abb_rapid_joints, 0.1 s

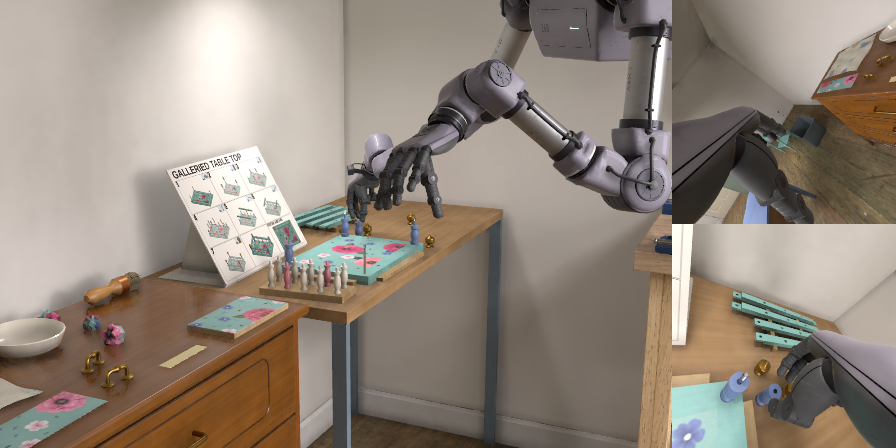R joints -4 40 52 5 -43 81, 300 -732 69, 0 0 -100, 18 -98 0, 32, tips 15 23 124, 23 70 125, 5 71 125, -11 40 66, -27 38 59. L joints 0 8 130 155 87 -164, 465 288 315, 12 34 -93, -88 -40 -26, 96, tips 15 12 123, 26 -105 124, 5 -106 125, -16 -106 122, -40 -102 103. Torso joints 667. Base. Camera 866 1571 604, -21 -95 -23, -98 22 -1
T_ROB_R: MoveAbsJ [-3.9,40.1,52.3,4.8,-43.0,81.4], vmax, fine, tool0;
T_ROB_R: g_MoveTo 32.3;
T_ROB_R: Set_thumb [15.1,23.2,123.8];
T_ROB_R: Set_index [22.6,70.2,124.9];
T_ROB_R: Set_middle [5.0,70.8,125.3];
T_ROB_R: Set_ring [-11.3,39.9,65.8];
T_ROB_R: Set_little [-27.0,37.6,59.4];
T_ROB_L: MoveAbsJ [0.0,8.0,130.0,154.9,86.8,-164.1], vmax, fine, tool0;
T_ROB_L: g_MoveTo 96.0;
T_ROB_L: Set_thumb [15.0,12.0,123.1];
T_ROB_L: Set_index [25.9,-105.4,124.4];
T_ROB_L: Set_middle [5.0,-106.2,125.3];
T_ROB_L: Set_ring [-16.1,-106.3,121.7];
T_ROB_L: Set_little [-39.7,-102.0,103.2];
Set_torso [667.2];
Set_base [0.0,0.0,0.0];

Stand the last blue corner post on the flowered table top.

T_ROB_R: MoveAbsJ [-1.1,38.4,47.3,2.7,-40.2,80.7], vmax, fine, tool0;
T_ROB_R: Set_thumb [15.2,23.1,123.9];
T_ROB_R: Set_index [22.6,69.7,125.0];
T_ROB_R: Set_middle [5.0,70.8,124.7];
T_ROB_R: Set_ring [-11.5,40.0,65.4];
T_ROB_R: Set_little [-27.5,38.4,58.7];
